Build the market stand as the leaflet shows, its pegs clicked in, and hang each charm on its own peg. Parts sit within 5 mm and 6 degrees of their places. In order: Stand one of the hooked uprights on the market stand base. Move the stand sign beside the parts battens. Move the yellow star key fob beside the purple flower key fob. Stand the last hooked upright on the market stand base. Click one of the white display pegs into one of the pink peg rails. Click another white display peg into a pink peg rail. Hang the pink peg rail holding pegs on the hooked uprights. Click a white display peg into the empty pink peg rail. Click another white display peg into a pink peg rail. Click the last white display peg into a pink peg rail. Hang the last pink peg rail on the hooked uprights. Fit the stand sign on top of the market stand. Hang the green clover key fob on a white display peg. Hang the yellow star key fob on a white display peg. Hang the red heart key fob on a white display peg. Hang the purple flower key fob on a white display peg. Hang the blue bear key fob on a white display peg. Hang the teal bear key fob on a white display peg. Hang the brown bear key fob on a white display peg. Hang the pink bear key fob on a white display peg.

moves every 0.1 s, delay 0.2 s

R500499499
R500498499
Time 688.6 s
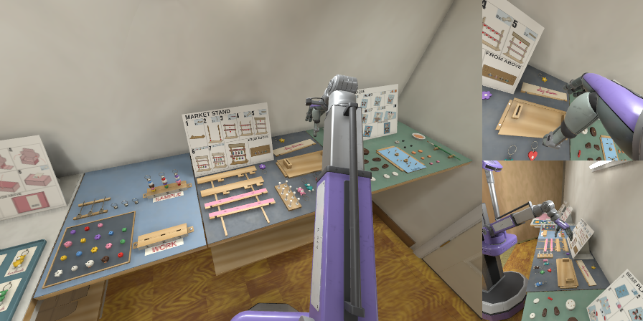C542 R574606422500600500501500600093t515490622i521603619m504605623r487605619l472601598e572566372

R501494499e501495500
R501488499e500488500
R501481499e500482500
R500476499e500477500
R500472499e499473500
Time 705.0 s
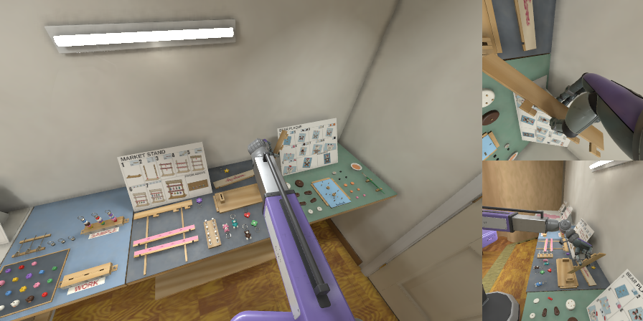C543 R547664442581553526454529584030t516518622i524564623m507564623r492528565l483531556e525624378

R501505499
R501512499
R500519500
R500522500
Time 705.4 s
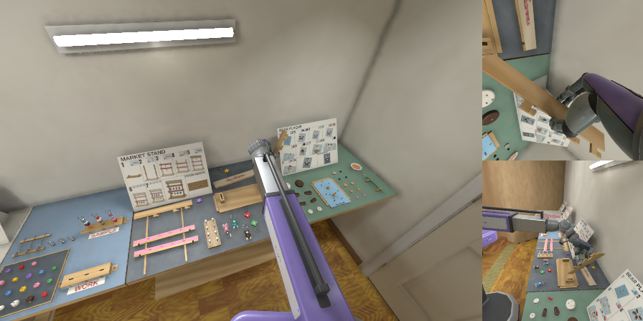C543 R547665442581553525454529584030t516518623i524563623m507563623r492529564l483531556e524624378

R500520499
R500515498
R500509498
hold
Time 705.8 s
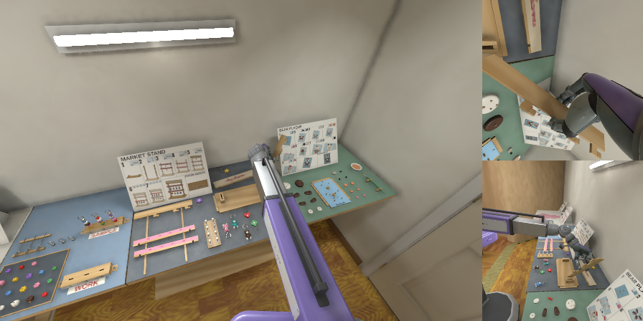C543 R547672442581553525455529584030t516518623i524563623m507563623r492529564l483531556e524631379

Rt501525493i498488497m499488495
hold
hold
hold
hold
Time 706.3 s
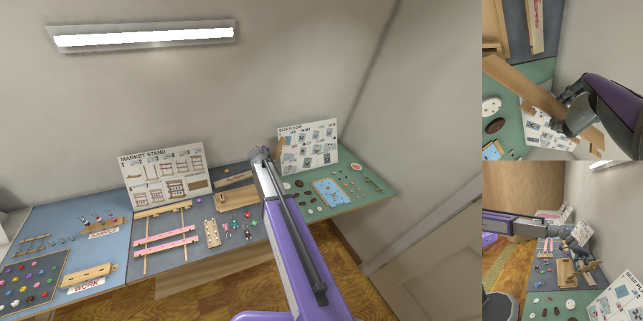C543 R547674442581553525454529584030t516518622i524563623m507563623r492529564l483531556e524633379

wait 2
R500503499500500501500
R499505499
R498507499500500502500
R497507500500500502500
R500507500500500502500
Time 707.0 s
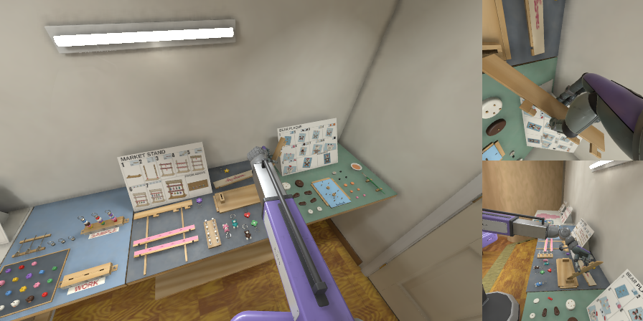C543 R546676442581554525454529584030t516518622i524563623m507563623r492529564l483531556e524633379

R503505501
R504503500500500499500
R501501499501500496500
R494499497502500492500
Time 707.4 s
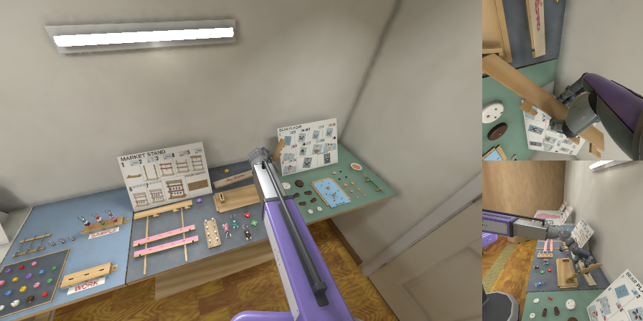C543 R546678443579555525454528584030t516518622i524563623m507563623r492529564l483531556e524635379

R488496495504500490500
R485495494504500488500
R485495494504500487500
R484496494504500487500
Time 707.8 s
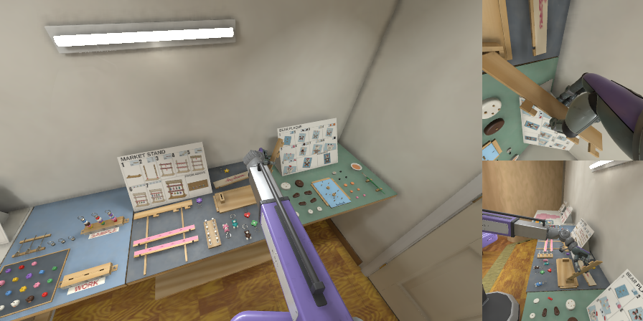C543 R544677442585546527457530585030t516518622i524563623m507564623r492529564l483531556e520637378

R483497494504500487500
R484498494504500487500
R484499495504500488500
R484499497504500489500
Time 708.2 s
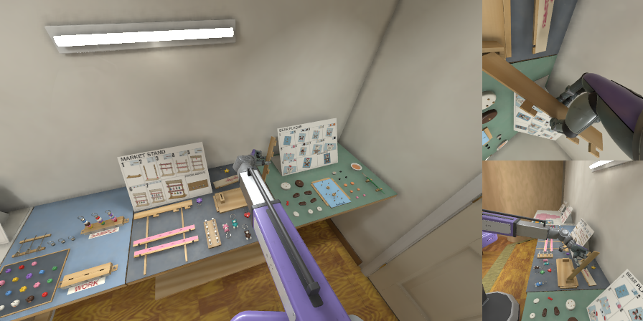C543 R536675440592527529463533587030t515518622i524563623m507564623r492529564l483531556e508643375

R485500498504500490500
R486500498505500491500
R488499497506500493500
R493499492508501496500
